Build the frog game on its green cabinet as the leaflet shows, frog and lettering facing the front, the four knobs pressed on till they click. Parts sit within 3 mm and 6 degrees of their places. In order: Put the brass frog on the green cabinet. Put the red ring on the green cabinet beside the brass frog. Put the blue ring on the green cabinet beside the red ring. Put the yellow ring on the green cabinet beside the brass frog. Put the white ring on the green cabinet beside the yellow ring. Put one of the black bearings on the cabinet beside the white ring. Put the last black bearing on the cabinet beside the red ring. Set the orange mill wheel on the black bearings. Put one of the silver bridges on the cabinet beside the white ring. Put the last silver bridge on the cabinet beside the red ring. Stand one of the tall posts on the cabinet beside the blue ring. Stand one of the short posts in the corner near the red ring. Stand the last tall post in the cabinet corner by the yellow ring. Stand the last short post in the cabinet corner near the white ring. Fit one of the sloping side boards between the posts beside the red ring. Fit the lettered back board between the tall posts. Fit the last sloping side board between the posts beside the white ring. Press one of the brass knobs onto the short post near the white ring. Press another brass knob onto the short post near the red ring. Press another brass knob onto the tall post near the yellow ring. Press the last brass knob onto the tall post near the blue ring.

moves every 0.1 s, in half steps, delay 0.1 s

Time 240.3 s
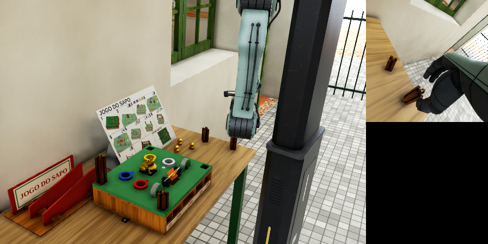C525 R572672633500600500499500600057t520519648i530594650m508594649r486549580e556625520

R499548498t500510500i500489500m500489500
R500538500t500509500i500489500m500489500
R500528500t500508500i500489500m500489500
R500518500t500507500i500496500m500496500
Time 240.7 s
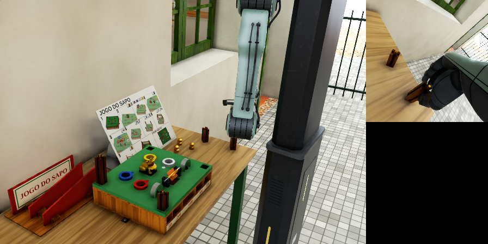C525 R572682633500600500500500600028t520532648i530579650m508580650r486549580e556625519

R500510500t500498500i501500500m500501500
Rt501507498i500497499m500498499r500500499
Rt502516495i499491497m500492497r500500496
Rt503524492i498488496m500488495
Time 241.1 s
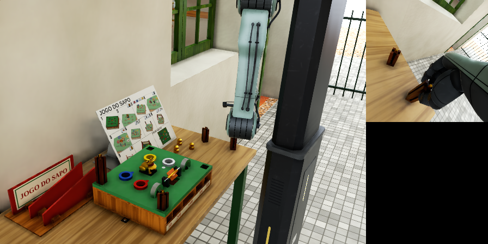C525 R572684633500600500500500600025t520534648i531577650m508578650r486549579e556625519

Rt502522493i498488496r500500496
Rt502523493i498487497m499489496r500500497
Rr500500497
Rr500501497
